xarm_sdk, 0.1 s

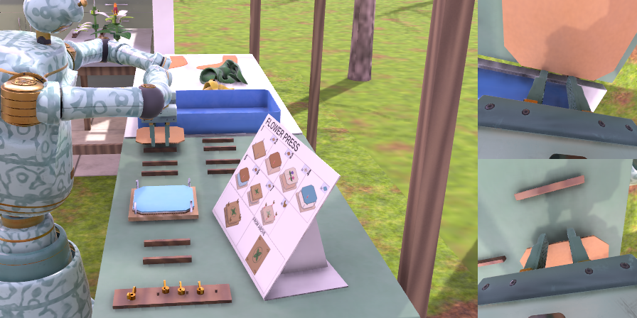R 418 152 54, 1 0 -100, -100 -1 -1, 33. L 416 331 56, 0 1 -100, -100 -1 0, 33. Base. Camera 465 -1727 735, 10 92 -37, 99 -11 2
right.set_servo_cartesian([417.9, 151.7, 53.7, -179.7, 0.0, -89.6])
right.set_gripper_position(257)
left.set_servo_cartesian([416.3, 331.0, 55.6, 179.8, 0.3, -89.3])
left.set_gripper_position(252)
base.move(0.0, 0.0, 0.0)

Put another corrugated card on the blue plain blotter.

right.set_servo_cartesian([417.1, 132.7, 79.5, -179.9, 1.2, -89.7])
left.set_servo_cartesian([416.6, 299.9, 80.5, 179.6, -1.2, -89.5])
base.move(-0.1, 0.0, 0.0)
